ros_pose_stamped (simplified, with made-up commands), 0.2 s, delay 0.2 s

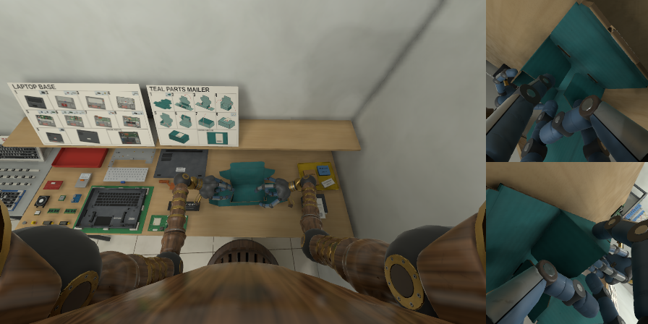R 481 -111 48, -7 86 -50, 8 51 86, 1, tips 0 35 122, 59 0 179, 0 55 179, -100 0 179. L 493 98 72, 6 -74 -67, 0 67 -74, 0, tips 0 -31 133, 32 -5 189, -1 -35 190, -32 -3 190. Base. Head 0 60. Camera 102 -1 1109, 50 0 -87, 0 -100 0
right_pose: {position: {x: 0.4811, y: -0.1111, z: 0.0481}, orientation: {x: -0.018, y: -0.866, z: -0.497, w: 0.048}}
right_gripper: {position: 0.0009}
right_thumb: {thumb_x: 0.0000, thumb_y: 0.0346, thumb_z: 0.1220}
right_index: {index_x: 0.0587, index_y: 0.0000, index_z: 0.1792}
right_middle: {middle_x: -0.0002, middle_y: 0.0552, middle_z: 0.1790}
right_ring: {ring_x: -0.1000, ring_y: 0.0004, ring_z: 0.1788}
left_pose: {position: {x: 0.4930, y: 0.0977, z: 0.0720}, orientation: {x: -0.010, y: 0.915, z: -0.403, w: 0.027}}
left_gripper: {position: 0.0000}
left_thumb: {thumb_x: 0.0000, thumb_y: -0.0306, thumb_z: 0.1334}
left_index: {index_x: 0.0320, index_y: -0.0055, index_z: 0.1894}
left_middle: {middle_x: -0.0007, middle_y: -0.0352, middle_z: 0.1900}
left_ring: {ring_x: -0.0315, ring_y: -0.0033, ring_z: 0.1899}
base: {forward: 0.0000, left: 0.0000, turn_left: 0.000}
head: {pan: 0.001, tilt: 1.050}

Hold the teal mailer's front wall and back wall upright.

right_pose: {position: {x: 0.4808, y: -0.1107, z: 0.0482}, orientation: {x: -0.017, y: -0.867, z: -0.497, w: 0.048}}
right_thumb: {thumb_x: 0.0000, thumb_y: 0.0345, thumb_z: 0.1213}
right_index: {index_x: 0.0517, index_y: 0.0010, index_z: 0.1787}
right_middle: {middle_x: -0.0002, middle_y: 0.0548, middle_z: 0.1789}
right_ring: {ring_x: -0.0918, ring_y: 0.0011, ring_z: 0.1806}
left_pose: {position: {x: 0.4912, y: 0.1487, z: 0.1003}, orientation: {x: -0.010, y: 0.914, z: -0.404, w: 0.027}}
left_thumb: {thumb_x: 0.0000, thumb_y: -0.0309, thumb_z: 0.1334}
left_index: {index_x: 0.0314, index_y: -0.0056, index_z: 0.1890}
left_middle: {middle_x: -0.0007, middle_y: -0.0340, middle_z: 0.1901}
left_ring: {ring_x: -0.0316, ring_y: -0.0035, ring_z: 0.1894}
base: {forward: -0.0001, left: 0.0000, turn_left: 0.000}
head: {pan: -0.001, tilt: 1.049}
